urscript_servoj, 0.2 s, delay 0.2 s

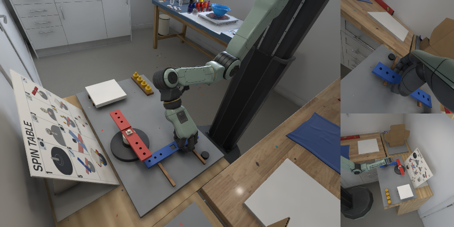R joints 1 24 79 38 -100 -82, 604 117 47, 0 1 -100, 3 100 1, 35, tips 20 28 149, 31 82 150, 8 83 150, -13 49 78. Torso joints 779. Base. Camera 933 363 606, -49 -50 -71, -79 61 11
servoj([0.0156, 0.4187, 1.3713, 0.6661, -1.7393, -1.4264])
rq_move(177)
set_thumb([0.020, 0.028, 0.149])
set_index([0.031, 0.082, 0.150])
set_middle([0.008, 0.083, 0.150])
set_ring([-0.013, 0.049, 0.078])
set_torso([0.779])
set_base([0.000, 0.000, 0.0000])

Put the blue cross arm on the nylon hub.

servoj([0.0153, 0.4068, 1.4622, 0.6767, -1.8003, -1.3765])
rq_move(212)
set_thumb([0.023, 0.059, 0.139])
set_index([0.029, 0.066, 0.146])
set_middle([0.007, 0.067, 0.145])
set_ring([-0.013, 0.048, 0.074])
set_base([0.000, 0.000, -0.0001])
